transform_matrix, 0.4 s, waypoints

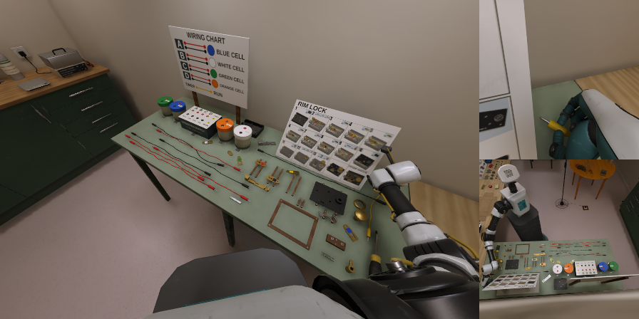R 390 -728 29, 32 1 -95, 3 -100 0, 1, tips 17 35 106, 19 56 108, 6 45 62, -10 42 56, -22 42 51. Base. Head -9 49. Camera 72 -19 659, 65 -10 -76, -15 -99 0
matrix: 0.945 0.035 0.325 0.390 0.034 -0.999 0.008 -0.728 0.325 0.004 -0.946 0.029; gripper: 0.001; thumb: 0.017 0.035 0.106; index: 0.019 0.056 0.108; middle: 0.006 0.045 0.062; ring: -0.010 0.042 0.056; little: -0.022 0.042 0.051
base: 0.000 0.000 0.000
head: -0.152 0.850

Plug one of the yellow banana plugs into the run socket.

matrix: 0.945 0.035 0.325 0.388 0.034 -0.999 0.008 -0.727 0.325 0.004 -0.946 0.031; gripper: 0.000; thumb: 0.018 0.040 0.103; index: 0.020 0.049 0.104; ring: -0.010 0.043 0.055; little: -0.022 0.041 0.051
